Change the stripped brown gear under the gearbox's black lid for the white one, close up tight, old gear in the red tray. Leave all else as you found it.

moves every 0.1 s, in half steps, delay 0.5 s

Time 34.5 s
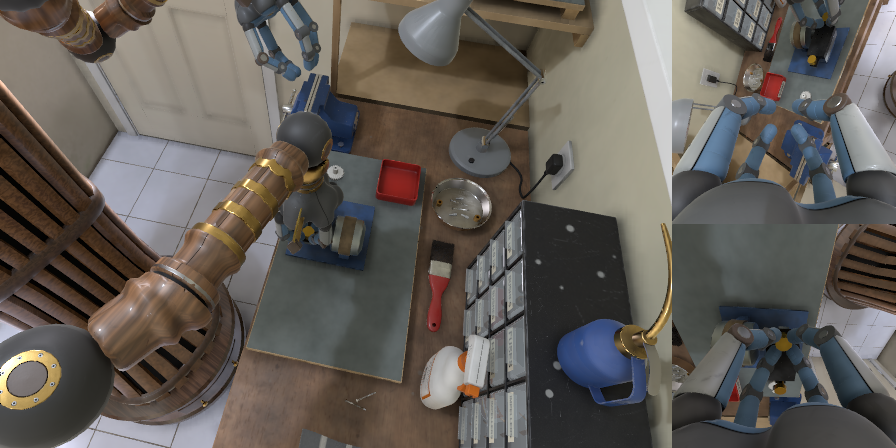C560 R494685353500600500427500568018t500481679i518502678m500519679r480501678e438599266 L489642428553569450430502429039t500530679i529500679m500471679r471500679e366652458

R497498497500434500500
R497498497500474500500
hold
hold
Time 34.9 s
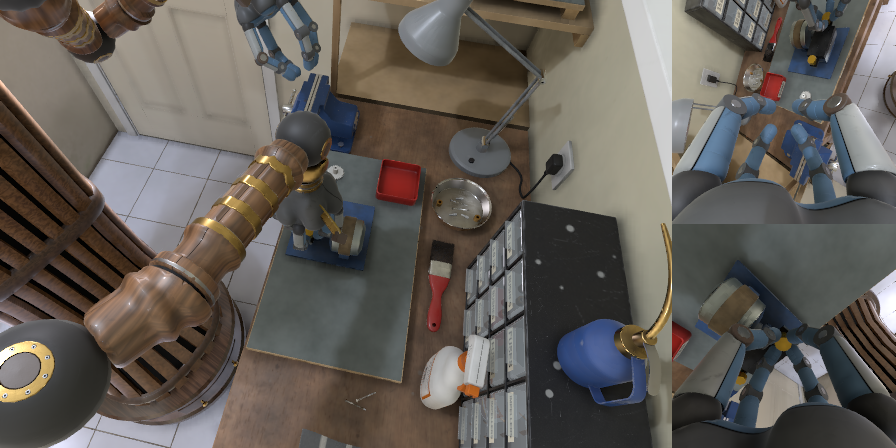C560 R494685353500600500400500503018t500481679i518501678m499518678r480501678e438597266 L489642428553569450430502429039t500530679i529500679m500471679r471500679e366652458

Rt500514492i481497489m501481488r519498489
R497498497500502500500t500503499i495499498m500495498r505499498
R499498497500510500500t500499500i501500500m500501500r499500500
R499498497500518500500t500499500i501500500m500501500r499500500
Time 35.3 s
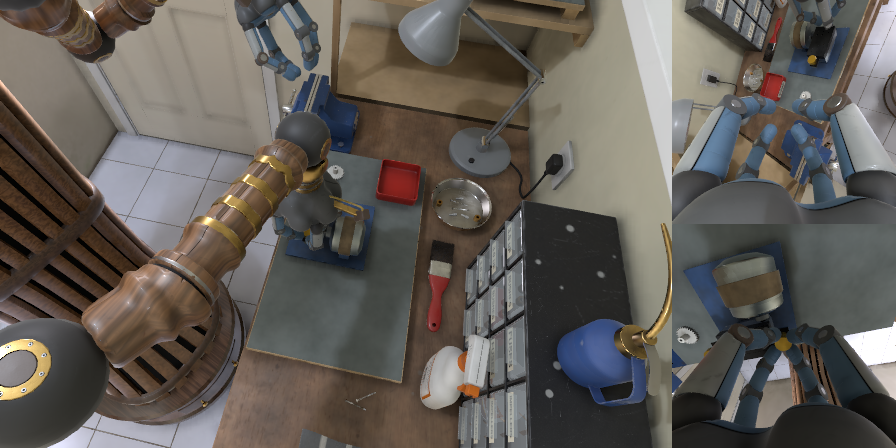C560 R494685353500600500406500465018t500480680i518501678m500518678r480501678e439596266 L489642428553569450430502429039t500530679i529500679m500471679r471500679e366652458

R499498497500534500500t500499499i502500499m500502499r499500499e502500507
R498498499500552500500t500498499i503500499m500502499r499500499
R498498499500570500500t500495499i505500500m500505500r496499499e496524507
R496498501500584500500t500496500i505500501m500505501
R496500499500592500500t500498500r496499500
